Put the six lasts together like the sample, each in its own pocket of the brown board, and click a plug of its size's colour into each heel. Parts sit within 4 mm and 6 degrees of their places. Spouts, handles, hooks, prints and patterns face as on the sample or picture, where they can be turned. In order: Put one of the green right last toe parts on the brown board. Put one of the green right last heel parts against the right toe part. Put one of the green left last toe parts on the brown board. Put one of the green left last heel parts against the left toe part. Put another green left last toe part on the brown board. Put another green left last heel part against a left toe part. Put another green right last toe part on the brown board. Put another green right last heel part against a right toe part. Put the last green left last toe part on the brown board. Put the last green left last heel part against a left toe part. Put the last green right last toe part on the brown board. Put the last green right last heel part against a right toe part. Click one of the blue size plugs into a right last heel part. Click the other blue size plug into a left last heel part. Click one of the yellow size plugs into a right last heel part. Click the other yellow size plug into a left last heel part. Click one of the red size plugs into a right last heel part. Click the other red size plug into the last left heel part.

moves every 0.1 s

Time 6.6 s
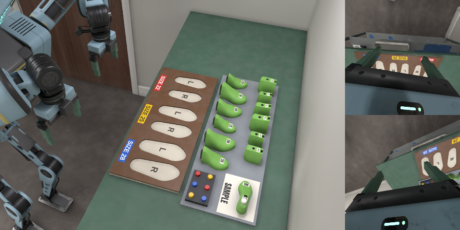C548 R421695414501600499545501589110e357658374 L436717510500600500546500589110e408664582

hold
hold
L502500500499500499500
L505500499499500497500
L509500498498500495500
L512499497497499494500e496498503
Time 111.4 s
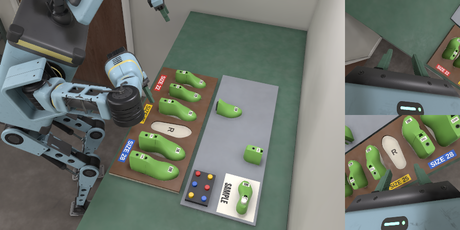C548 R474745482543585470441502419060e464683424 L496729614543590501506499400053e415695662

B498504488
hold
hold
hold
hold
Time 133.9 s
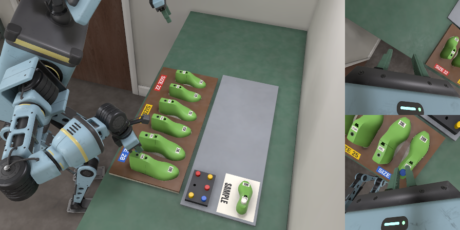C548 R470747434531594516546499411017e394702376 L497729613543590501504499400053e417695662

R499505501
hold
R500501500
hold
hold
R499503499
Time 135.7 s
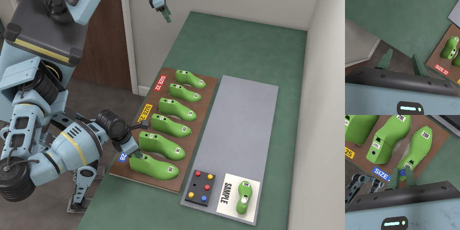C548 R470753434533593515546498411017e393703376 L497729613543590500504499400053e417695662

R500516500
hold
hold
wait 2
R500509500
R500503500500500502513
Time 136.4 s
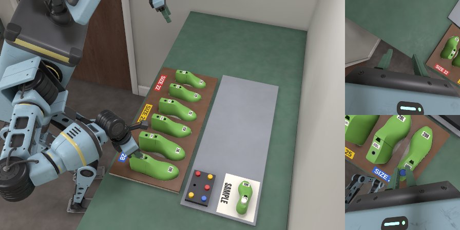C548 R470753434533593515546498411017e392703376 L497729613543590500504499400053e417695662

R500502500
hold
hold
R499500501
R500494500
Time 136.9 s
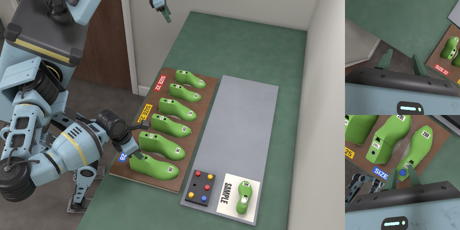C548 R470753434532594515546499411030e393703376 L497729613543590501504499400053e417695662

R502487499
R507486496500503500503
R512490493500506500500
R517496489500511500500
R520501487500515500500
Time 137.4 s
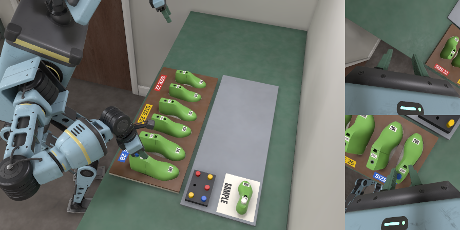C548 R476748430534593512535499406033e396701376 L497729613543590501504499400053e417695662

R524504485500516500500
R526505483500517500500
R527505482500517500500
R527505482500517500500
R527504482500517500500e520491504 Le500500501
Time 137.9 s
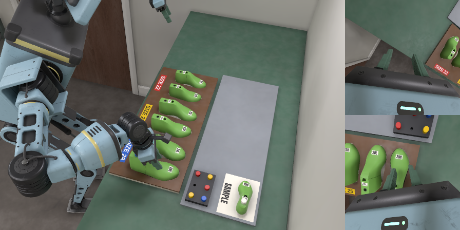C548 R490751420535594501503500400033e405699378 L497729613543590501504499400053e417695662

R527504482500518500500e520490505 Le500500501
R527504483499518500500e520492506
R526505483499517500500e521494508
R526504483500517500500e520493507
R526504482500517499500
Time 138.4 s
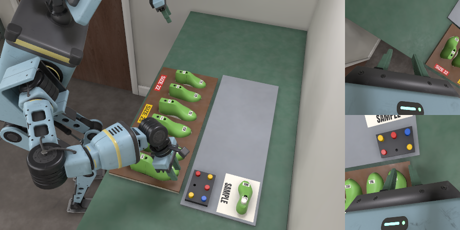C548 R505753411534594490470500404033e417694381 L497729613543590501504499400053e418696662

R526505482500517500500
R526505483500517500500
R526504483500517500500
R525504483499517500500
R525504483499517500500
